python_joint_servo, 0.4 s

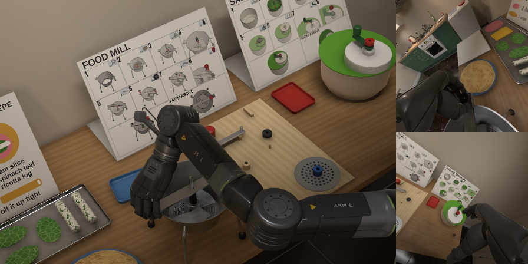R joints 138 14 -70 82 -91 111 -112, 436 -10 442, 0 0 -100, 100 0 0, 96, tips 15 -12 123, 21 106 124, 4 106 125, -13 107 122, -28 104 102. L joints 143 76 -127 68 59 -107 96, 386 713 184, 0 0 -100, 43 -90 0, 21, tips 16 -28 124, 21 -65 125, 4 -62 125, -13 -59 122, -28 -61 109. Torso joints 196. Base. Camera -566 945 1350, 67 -26 -70, -41 -91 -6
right.servo_j([2.402, 0.240, -1.219, 1.427, -1.582, 1.934, -1.950])
right.gripper.move(0.096)
right.move_thumb(0.015, -0.012, 0.123)
right.move_index(0.021, 0.106, 0.124)
right.move_middle(0.004, 0.106, 0.125)
right.move_ring(-0.013, 0.107, 0.122)
right.move_little(-0.028, 0.104, 0.102)
left.servo_j([2.496, 1.323, -2.220, 1.193, 1.036, -1.869, 1.682])
left.gripper.move(0.021)
left.move_thumb(0.016, -0.028, 0.124)
left.move_index(0.021, -0.065, 0.125)
left.move_middle(0.004, -0.062, 0.125)
left.move_ring(-0.013, -0.059, 0.122)
left.move_little(-0.028, -0.061, 0.109)
torso.move(0.196)
base.move(0.000, 0.000, 0.000)

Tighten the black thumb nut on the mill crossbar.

right.servo_j([2.402, 0.241, -1.219, 1.427, -1.582, 1.934, -1.951])
left.servo_j([2.601, 1.618, -2.043, 1.450, 0.949, -1.590, 0.891])
left.gripper.move(0.006)
left.move_thumb(0.016, -0.039, 0.121)
left.move_index(0.020, -0.058, 0.123)
left.move_middle(0.005, -0.059, 0.124)
